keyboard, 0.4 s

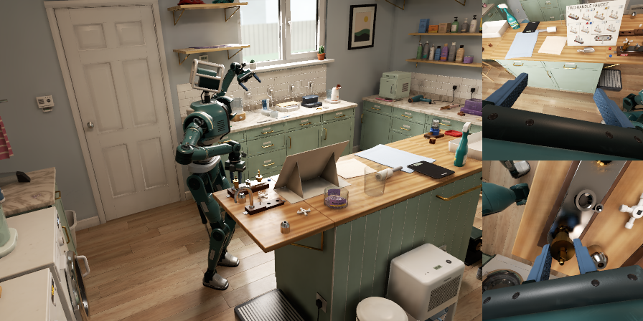R -81 847 1760, -1 100 0, 91 1 -41, 36. L 59 432 2471, 58 57 -58, -81 36 -46, 110. Base. Camera 1811, -2 38 93, 100 6 0

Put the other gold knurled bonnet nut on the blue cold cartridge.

R> f10 w1 x10
